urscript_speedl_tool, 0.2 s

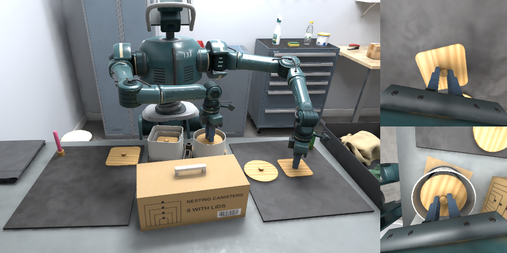R 84 585 940, 0 100 1, 44 1 -90, 18. L 432 662 863, -1 100 0, -33 0 -94, 19. Base. Camera 696, 0 49 87, 100 0 0

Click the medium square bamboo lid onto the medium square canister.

speedl(in_tool([0.001, 0.000, 0.005, -0.02, 0.01, 0.00]), a=5) # right
rq_move(233) # right
speedl(in_tool([0.001, 0.000, -0.016, 0.00, 0.00, 0.00]), a=5) # left
rq_move(233) # left
set_base([0.000, 0.000, 0.00])
